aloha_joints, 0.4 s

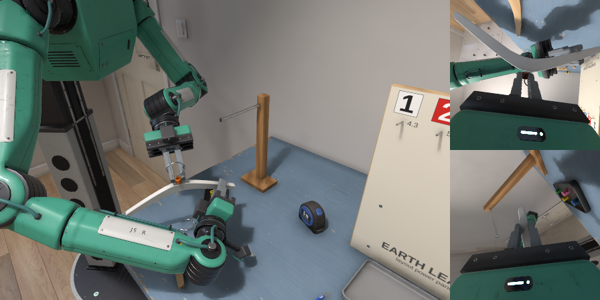R joints 8 43 -23 73 -38 87 10, 479 -299 123, 1 100 8, -51 7 -86, 17. L joints 37 -6 -83 95 8 -51 31, 388 -343 186, 35 -78 -52, 92 39 4, 13. Torso joints 783. Camera 573 -857 554, -12 86 -50, 99 11 -4
[0.646, -0.111, -1.456, 1.655, 0.145, -0.882, 0.535, 0.12, 0.145, 0.749, -0.407, 1.267, -0.667, 1.513, 0.171, 0.16, 0.783]

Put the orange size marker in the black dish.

[0.595, -0.112, -1.366, 1.657, 0.259, -0.861, 0.618, 0.00, 0.146, 0.748, -0.408, 1.266, -0.668, 1.513, 0.171, 0.00, 0.784]
